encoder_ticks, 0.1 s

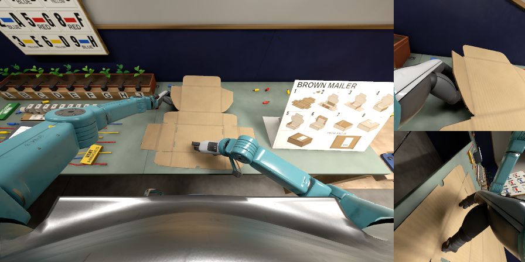R joints 15 31 -52 119 25 -55 -28, 352 -47 15, 42 -3 -91, 16 99 5, 96, tips 13 -13 122, 21 101 125, 4 106 125. L joints 64 20 -99 38 4 21 141, 630 104 32, 4 -82 -56, -100 -7 3, 14, tips 16 -33 123, 21 -61 125, 4 -64 124. Torso joints 473. Base. Head 0 57. Camera 93 0 566, 54 0 -84, 0 -100 0
2222,2404,1457,3407,2329,1420,1727,96,13,-13,122,21,101,125,4,106,125,2775,2280,916,2477,2095,2288,3651,14,16,-33,123,21,-61,125,4,-64,124,473,0,0,2048,2049,2699

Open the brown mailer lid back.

2221,2406,1451,3382,2338,1436,1715,86,19,-7,123,24,90,127,4,106,125,2840,2332,839,2607,2089,2244,3724,16,15,-29,125,21,-64,126,4,-65,125,472,0,0,2048,2049,2699
